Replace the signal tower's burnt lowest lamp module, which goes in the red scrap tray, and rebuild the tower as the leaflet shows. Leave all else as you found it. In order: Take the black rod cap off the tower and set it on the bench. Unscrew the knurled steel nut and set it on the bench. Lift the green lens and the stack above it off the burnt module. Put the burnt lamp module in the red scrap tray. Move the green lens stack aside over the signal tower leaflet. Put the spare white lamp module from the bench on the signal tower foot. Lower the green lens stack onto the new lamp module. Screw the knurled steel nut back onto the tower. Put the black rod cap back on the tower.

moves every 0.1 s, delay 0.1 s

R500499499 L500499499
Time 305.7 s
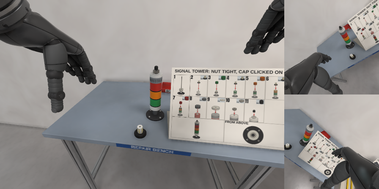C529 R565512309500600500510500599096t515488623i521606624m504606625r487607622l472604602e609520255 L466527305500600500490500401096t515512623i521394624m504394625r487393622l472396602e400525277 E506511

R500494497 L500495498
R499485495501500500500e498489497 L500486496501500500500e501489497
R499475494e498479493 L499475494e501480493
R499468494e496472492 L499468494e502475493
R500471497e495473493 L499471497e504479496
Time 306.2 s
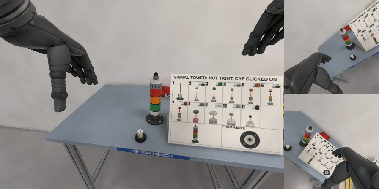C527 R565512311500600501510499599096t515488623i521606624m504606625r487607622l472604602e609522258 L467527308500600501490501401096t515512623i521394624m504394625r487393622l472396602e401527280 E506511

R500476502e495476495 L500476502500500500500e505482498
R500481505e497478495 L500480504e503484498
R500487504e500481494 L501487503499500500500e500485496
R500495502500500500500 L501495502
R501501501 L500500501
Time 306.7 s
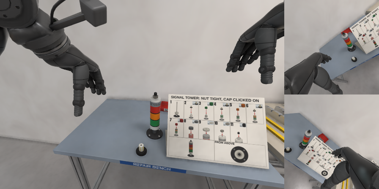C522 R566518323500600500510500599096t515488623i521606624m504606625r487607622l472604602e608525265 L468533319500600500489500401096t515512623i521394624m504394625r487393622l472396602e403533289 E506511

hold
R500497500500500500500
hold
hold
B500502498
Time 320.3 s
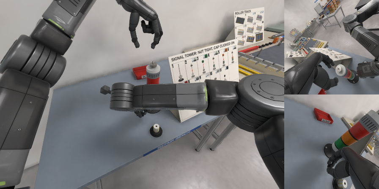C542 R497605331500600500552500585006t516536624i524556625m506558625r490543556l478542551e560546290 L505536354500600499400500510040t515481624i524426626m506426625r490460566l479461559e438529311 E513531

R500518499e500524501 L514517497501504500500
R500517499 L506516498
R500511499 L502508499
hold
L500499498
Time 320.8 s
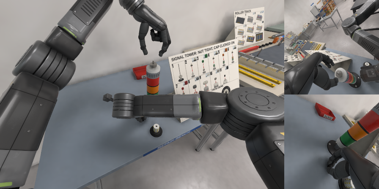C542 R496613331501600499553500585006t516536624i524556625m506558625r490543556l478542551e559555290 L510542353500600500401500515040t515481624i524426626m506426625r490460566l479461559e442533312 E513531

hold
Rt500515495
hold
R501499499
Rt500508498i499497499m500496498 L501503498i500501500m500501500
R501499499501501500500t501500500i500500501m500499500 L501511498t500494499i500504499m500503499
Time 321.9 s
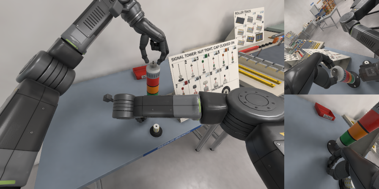C542 R497613331500600500553500585011t516533624i524559625m506560625r490543556l478542551e559555291 L510552353500600500401500515027t516473624i523432625m506430624r490460565l479461558e438539313 E513531

R501486499t500491500i500510500m500509500r500499502l500499501 Lt499506501
R501479500t500486500i500514500m500513500r500498506l501498505 Lt500495500i500506500m500505500
R501476500t500484500i500517500m500517500r500498505l500498504 Lt500488500i500511500m500511500
R501481500t500482500i500518500m500518500r500498507l501498506 Li500511500m500512500
Rt500482500i500518500m500518500 Lt500496499i500501499m500501499r500500499
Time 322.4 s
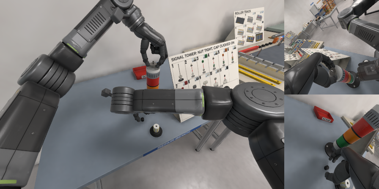C542 R497606331500600500553500585045t515517624i524577625m506577625r490541561l478540555e560552291 L510554353500600500401500515022t515472625i524435626m507434626r490460566l479461560e437541314 E513531

R501497499t500486500i500514500m500513500r500500504l501500504 Lt501490496i499502498m499503497r500500497l500500498
Rr500500502l500500502 Lt502482493i498505497m499506496l501500497
Lt502482494i499507498m499508497r500500497
Lt501482495i499508498m500509497r500500497l501499497
Lt501483495
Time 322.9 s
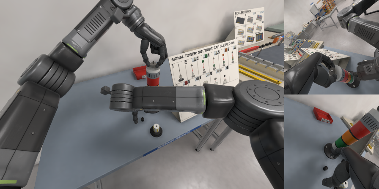C542 R497605331501600500553500585078t515500624i524593625m506593625r490540566l479539559e560550290 L510554353500600500401500515020t516470623i524435625m506434625r490460563l479461557e437541314 E513531

Lr500500497l500500498
Lr500500497l500500498
hold
Lr500499497l500499498
L501498499500496500500
L501498499500477500500e481498497
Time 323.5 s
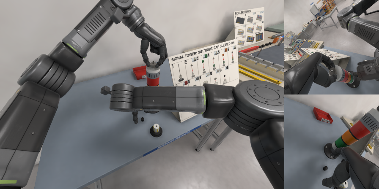C542 R497605331501600500553500585078t515500624i524593625m506593625r490540566l478539559e560551290 L510554353500600500401500515020t516470624i524436625m507434625r491460559l479460553e437541314 E513531

L501498498500455500500r499499499l500499498
L501498498501443500500
L501498498500441500500
L501499499500441500500r500499499e492479493
L501499499500439500500
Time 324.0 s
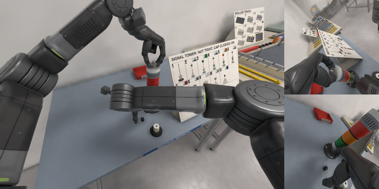C542 R497605331501600500553500585078t515500624i524593625m506593625r490540566l478539559e560550290 L510554353499600500414499450020t515470624i524436625m507434625r490458557l478459551e426538311 E513531

L501498498501439500500
L501498499501440500500t502486496i499506498m499507497e530475499
L501498499500459500500t500495499i500502499m500503499
L500498499500481500500t500501500i500499500m500499500
Lt500501500
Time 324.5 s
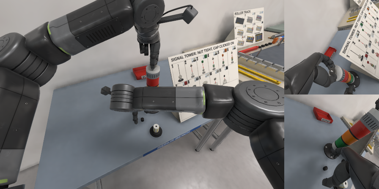C542 R497605331500600500553500585078t515500624i524593625m506593625r490540566l478539559e560551291 L510554353500600500490500401020t515470624i524436625m506434625r490458556l478459551e433527310 E513531

L501499498t500502500i500498500m500498500
L514498493t500502500i500498500m500498500
L525497488t500503500i500497500m500497500
L507497487500500500500t500502500i500498500
L476498491i500499500
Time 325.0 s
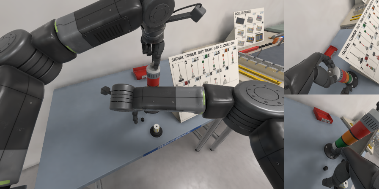C542 R497605331501600500553500585078t515500624i524593625m506593625r490540566l478539559e560551290 L514554351500600500494500400028t515473624i524432625m507428626r490458556l478459551e438526310 E513531

L456499503t500501500r500501501l500500501e461505495
L458500513m498509498e467505495
L483499517i497509499m499507499
L515498516t500501500m500502500r500500502l500500501
L542500507t500501500i499500500l500501501
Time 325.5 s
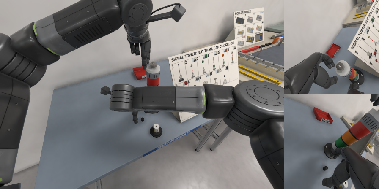C542 R497605331501600500553500585078t515500624i524593625m506593625r490540566l478539559e560551291 L502553354501600500494500400029t515475624i524431625m507430625r490459557l478459552e428528308 E513531

L551500496i500498500m500499500r500501506l501503504
L538499484t505499500l500501503
L514499479t506494500l500500502
L481498481t501499500r500500502l500500502e478498497
L459497489r500500502e459501495
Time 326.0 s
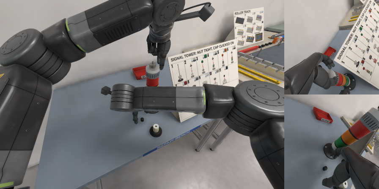C542 R497605331500600500553500585078t515500624i524593625m506593625r490540566l478539559e559551290 L517554352500600499493499400032t515477624i524430625m506430625r490460563l478460555e441526310 E513531

L453498503r500500502e459504495
L459500513m498510498r500500502l501500502
L485499517
L516499517i499503500m500501500
L542500508l500500502
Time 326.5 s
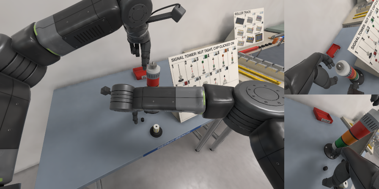C542 R497605331501600500553500585078t515500624i524593625m506593625r490540566l478539559e560551291 L502553354501600500494500400032t515477624i524429625m506430625r490460566l479461558e428528309 E513531

L551500496i500500501m500499500
L537498483i500499500l500500501
L515499478t505494500e507496500
L481498481e478498497
L459498490t500499500e461502496
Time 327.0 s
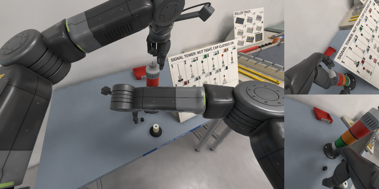C542 R497605332500600500553500585078t515500624i524593625m506593625r490540566l478539559e559551291 L518554352500600499493499400032t515477624i524430625m506430625r490460566l479461560e441526310 E513531

L453498503e459507496
L459500513m498510498e469508497
L485499517i498508499e494504500
L516498517m500501500e521499505
L542499507i500501500e541495506
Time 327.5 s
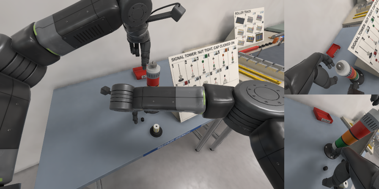C542 R497605331501600500553500585078t515500624i524593625m506593625r490540566l478539559e560551290 L502553354501600500494500400031t515476624i524429625m506430625r490460566l479461560e428528308 E513531

L551500496e545495504
L538499484t505498500
L515499479t506494500
L481498482t501499500
L459498489
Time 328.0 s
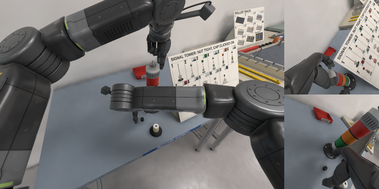C542 R497605331500600500553500585078t515500624i524593625m506593625r490540566l478539559e559551290 L518553352500600499493499400032t515477624i524430625m506430625r490460566l479461560e441526310 E513531

L452499503
L459500513m498509498
L485499517i498508499m499505499e494502500
L516498516m500501500e520497503
L543499507i500501500e540493506
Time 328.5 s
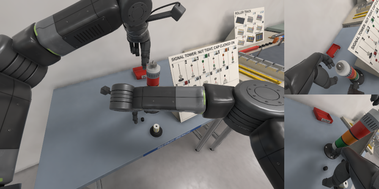C542 R497605331501600500553500585078t515500624i524593625m506593625r490540566l478539559e560550290 L502553354501600499494500400032t515477624i524430625m506430625r490460566l479461560e428528309 E513531

L551500496i500499500
L537499484i500499500
L514499479t505494500
L481498481t501498500
L459498489
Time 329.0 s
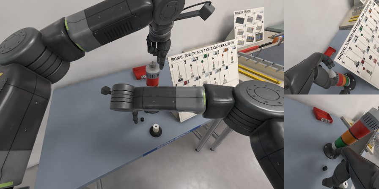C542 R497605331500600500553500585078t515500624i524593625m506593625r490540566l478539559e559551290 L517553352500600499493499400032t515477625i524430625m507430625r490460566l479461560e441526310 E513531

L453498503
L459500513e469506497
L485500517i498508499m499505499e494501500
L516498516m500501500
L542499507i500501500
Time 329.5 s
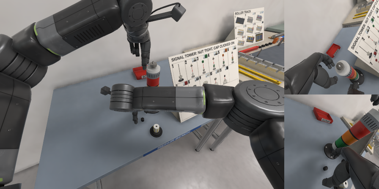C542 R497605331501600500553500585078t515500624i524593625m506593625r490540566l478539559e560551291 L502553354500600500494500400032t515476625i524429625m507430625r490460566l479461560e428528308 E513531

L551500496
L538499484t504498500
L514499479t505495499
L481498481t501499500e478498497
L459498489
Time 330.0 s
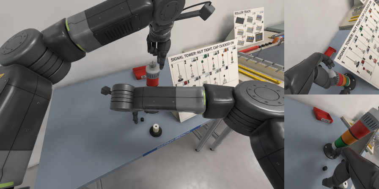C542 R497605331500600500553500585078t515500624i524593625m506593625r490540566l478539559e559551290 L518553352500600499493499400032t515477624i524430625m507430625r490460566l479461560e441526310 E513531

L453498503
L459500513
L485500517m499505498
L516499517m499501500
L542499508
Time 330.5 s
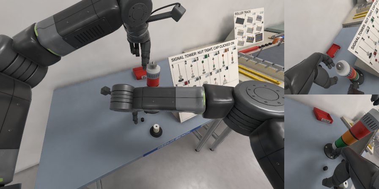C542 R497605331501600500553500585078t515500624i524593625m506593625r490540566l478539559e560551291 L502553354501600500494500400032t515477625i524429625m507430625r490460566l479461560e428528309 E513531

L551499497e544492504
L538499492
L518499495t505494499
hold
Lt500499500
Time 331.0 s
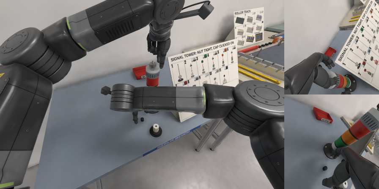C542 R497605331500600500553500585078t515500624i524593625m506593625r490540566l478539559e559551291 L518553355500600499493499400032t515477625i524430625m506430626r490460566l479461560e442526310 E513531

hold
hold
L501499489
L496499481
L478498481
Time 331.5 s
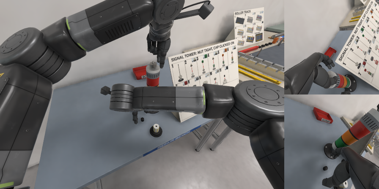C542 R497605331500600500553500585078t515500624i524593625m506593625r490540566l478539559e560551290 L518553354500600499494499400031t515476625i524430625m506430626r490460566l479461560e442526310 E513531

L459498491
L454499505
L460500514m499510497
L488500517e496501500
L519499516m500501500
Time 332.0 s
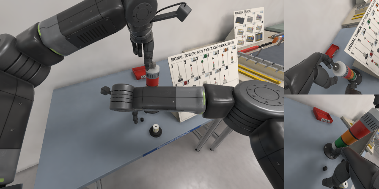C542 R497605331500600500553500585078t515500624i524593625m506593625r490540566l478539559e560551290 L503553352500600500493500400032t515476625i524428626m506429626r490460566l479461560e428528309 E513531

L545499506m500499500
L550499495
L536499483t506497500
L511499479
L479498482
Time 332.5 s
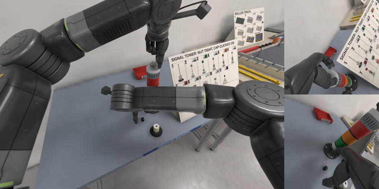C542 R497605331500600500553500585078t515500624i524593625m506593625r490540566l478539559e560551291 L518553354500600499493499400033t514478625i524430625m506430625r490460566l479461560e442527310 E513531

L458497490e460503497
L453499504e459505496
L462500513m498510499e471504496
L488500517i498508499
L518498516m500501500
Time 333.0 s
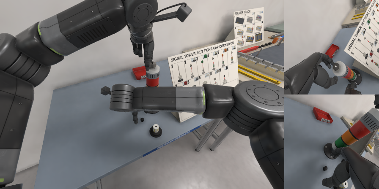C542 R497605331500600500553500585078t515500624i524593625m506593625r490540566l478539559e560551290 L503553352500600500493500400033t515477625i524428626m506429625r490460566l479461560e428528308 E513531

L544500507i499500500
L550499495i500499500
L536499483
L511499479
L479498482e476499498
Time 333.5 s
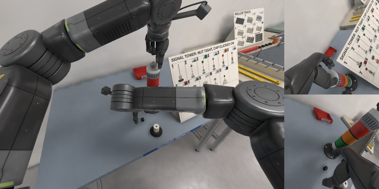C542 R497605332500600500553500585078t515500624i524593625m506593625r490540566l478539559e560551291 L518553354500600499493499400033t515478625i524430625m506430625r490460566l479461560e442527311 E513531

L458498490e460501495
L453498504
L461500514m498510498
L488499517i498508499
L518499516m500501500
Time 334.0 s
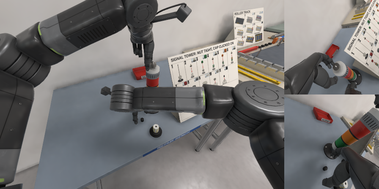C542 R497605331500600500553500585078t515500624i524593625m506593625r490540566l478539559e560551290 L503553352500600500493500400033t515477625i524427625m507429625r490460566l479461560e428528309 E513531

L544500506i500501500
L550500495m500499500
L537499483e527494501
L511499479
L479498482
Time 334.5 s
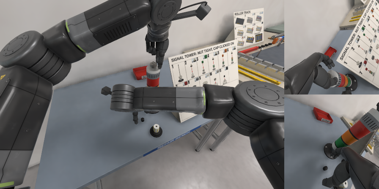C542 R497605332500600500553500585078t515500624i524593625m506593625r490540566l478539559e560551291 L518554354500600499493499400033t515478625i524430625m506430625r490460566l479461560e442527311 E513531

L458498490
L453498504
L461500513m498510498
L488499517i497508499e496501500
L518499516i499503500m500501500
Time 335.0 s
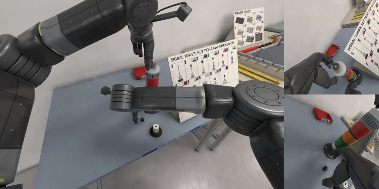C542 R497605331500600500553500585078t515500624i524593625m506593625r490540566l478539559e560551290 L503553352500600500493500400033t515477625i524428626m506429625r490460566l479461560e428529309 E513531

L544499506i500501500
L550499495i500499500
L536499483
L511499479
L479498482
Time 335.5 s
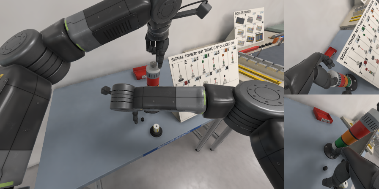C542 R497605331500600500553500585078t515500624i524593625m506593625r490540566l478539559e560551291 L518553354500600499493499400033t515478625i523430625m506430625r490460566l479461560e442527310 E513531

L458498490e460503497
L453499504e459504495
L462500513i500501500m498510498
L490500517i499508499
L520499517i500502500m500501500
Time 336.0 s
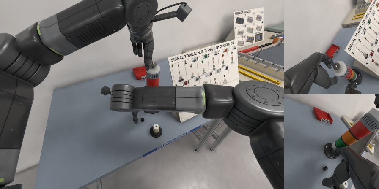C542 R497605331501600500553500585078t515500624i524593625m506593625r490540566l478539559e560551290 L503553352500600500493500400033t515477625i524428625m506429625r490460566l479461560e428528309 E513531

L544499507m500499500
L549499494
L535499483
L511500479e504495499
L479498482t500499500
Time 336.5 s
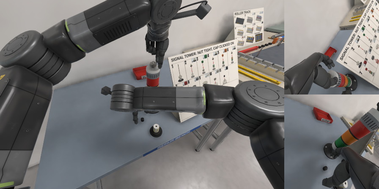C542 R497605332500600500553500585078t515500624i524593625m506593625r490540566l478539559e559551291 L518553354500600499493499400033t515478625i524430625m506429625r490460566l479461560e442527311 E513531

L458498490
L453498504
L463500513m499510499
L491500517i499507499m500504499
L520499516m500501500
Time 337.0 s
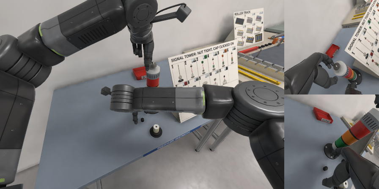C542 R497605332501600500553500585078t515500624i524593625m506593625r490540566l478539559e560551290 L503553352500600500493500400033t515477625i524428626m506429625r490460566l479461560e428529309 E513531

L544499506e540494505
L546499495e540491503
L520499489
L487499490t502495499i500502500m500503500
L476499493t500492500i500508500m500508500
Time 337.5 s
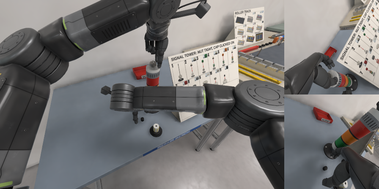C542 R497605331500600500553500585078t515500624i524593625m506593625r490540566l478539559e559550290 L516553354499600499493499400032t515478625i524430625m506430625r490460566l479461560e440526310 E513531

L487499496t500496500i500503500m500502500
Lt500493499i499502500m500502499r500500499l500500499
Lt501488496i499504498m500504497r500500497l500500497
Lt502482494i499508497m500508496l501500497
Lm500508497r500500497
